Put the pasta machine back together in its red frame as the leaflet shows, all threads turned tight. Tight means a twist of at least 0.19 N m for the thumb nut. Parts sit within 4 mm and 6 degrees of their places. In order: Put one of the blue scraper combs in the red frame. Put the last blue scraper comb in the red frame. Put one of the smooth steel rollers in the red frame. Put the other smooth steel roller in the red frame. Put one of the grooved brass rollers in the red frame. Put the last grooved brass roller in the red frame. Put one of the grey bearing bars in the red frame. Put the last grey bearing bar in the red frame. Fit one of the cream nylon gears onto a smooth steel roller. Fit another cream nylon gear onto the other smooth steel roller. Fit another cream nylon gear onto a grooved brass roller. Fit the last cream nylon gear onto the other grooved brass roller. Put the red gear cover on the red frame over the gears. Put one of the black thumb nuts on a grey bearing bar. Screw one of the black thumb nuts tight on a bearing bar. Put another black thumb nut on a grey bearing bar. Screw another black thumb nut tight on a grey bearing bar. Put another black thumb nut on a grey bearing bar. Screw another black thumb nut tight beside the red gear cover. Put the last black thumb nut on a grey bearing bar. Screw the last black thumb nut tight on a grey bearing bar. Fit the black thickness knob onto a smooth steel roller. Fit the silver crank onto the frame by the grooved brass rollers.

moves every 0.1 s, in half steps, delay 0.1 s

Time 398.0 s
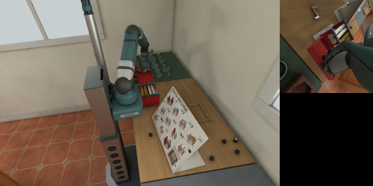C539 R499679555475593527518532407000t515541623i525553625m506553625e484573495

R550500487527522487500
R550502487529522487500
R550502487529522487500
R550500487527522487500
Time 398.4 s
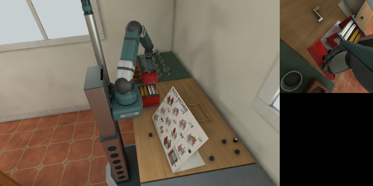C539 R511679553489586549507550414000t516541623i525553625m506553625e487566486

R550500485527524487500i496485493m498483489
R551502482527524487500
R552504478527522487500
R552502473527522487500
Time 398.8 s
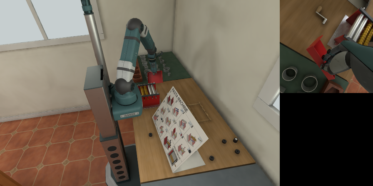C539 R522680551506575566498567425000t516541624i527552625m507553625e489561479

R552504471527522487500
R552504471527522487500
R552504473527524487500
R552504473529522487500
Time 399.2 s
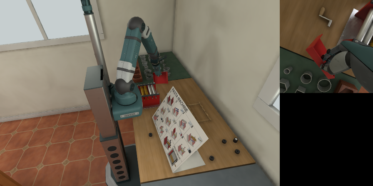C539 R533680546524558578494581441000t516541624i528552625m507553625e491559474

R554504473529522487500
R552504473527522487500
R551504476526520488500
R542504479522516489500
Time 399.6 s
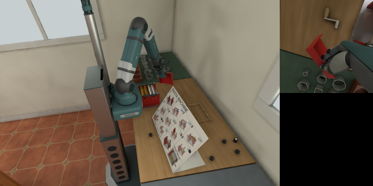C539 R545680542541538583494592460000t516541624i528552625m507553625e495559473

R532504482516512491500
R519502488509508495500
Rt506527487i492486493m497482488
hold
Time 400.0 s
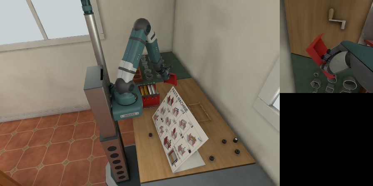C539 R552680539550526582496596472000t516541624i528552625m507553624e499561473

hold
R502504499505500496500m498485490
R501508497508500493500
R501510497508502493500
